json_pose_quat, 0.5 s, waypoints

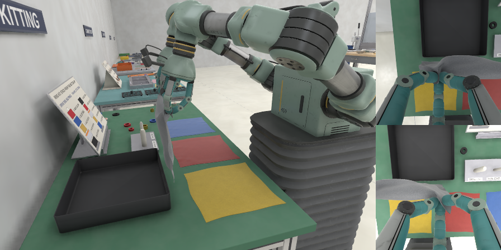R 563 -61 304, 29 0 -96, -48 -87 -15, 2, tips 0 -7 145, 15 7 143, 2 3 144. L 566 90 290, 29 0 -96, 48 -87 14, 1, tips 0 9 145, 8 -5 142, -7 -3 144. Base. Camera 642 705 481, -18 -91 -37, -98 22 -5
{"right": {"position": [0.563, -0.061, 0.304], "rotation": [0.038, -0.956, 0.256, -0.142], "gripper": 0.002, "thumb": [0.000, -0.007, 0.145], "index": [0.015, 0.007, 0.143], "middle": [0.002, 0.003, 0.144]}, "left": {"position": [0.566, 0.090, 0.290], "rotation": [0.037, 0.955, 0.256, 0.142], "gripper": 0.001, "thumb": [0.000, 0.009, 0.145], "index": [0.008, -0.005, 0.142], "middle": [-0.007, -0.003, 0.144]}, "base": [0.000, 0.000, 0.000]}

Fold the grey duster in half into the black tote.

{"right": {"position": [0.590, -0.047, 0.325], "rotation": [0.051, -0.949, 0.249, -0.186], "thumb": [0.000, 0.005, 0.137], "index": [0.003, 0.002, 0.136], "middle": [0.016, -0.009, 0.131]}, "left": {"position": [0.588, 0.100, 0.288], "rotation": [0.050, 0.947, 0.259, 0.184], "gripper": 0.000, "thumb": [0.000, -0.003, 0.138], "index": [-0.004, 0.002, 0.135], "middle": [0.008, 0.004, 0.134]}}
